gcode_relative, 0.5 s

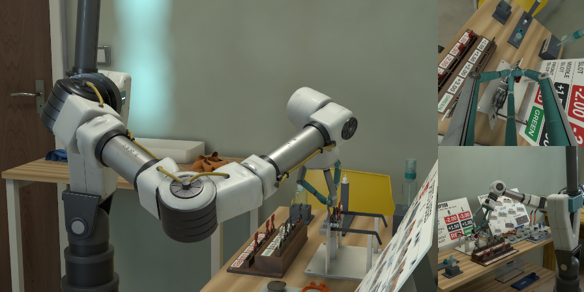R 581 12 938, 15 59 -80, 99 -16 6, 0, tips 0 -8 199, 5 3 198, -5 3 198. Camera 579 -1544 1348, -16 97 -18, 99 16 0

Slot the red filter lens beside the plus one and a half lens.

G91 G1 X0.1 Y-0.6 Z0.1 A0.0 B0.5 C0.1 S0.0
M100 (thumb) 0.0 -11.9 4.4
M100 (index) 6.7 9.2 4.3
M100 (middle) -7.5 8.3 3.7
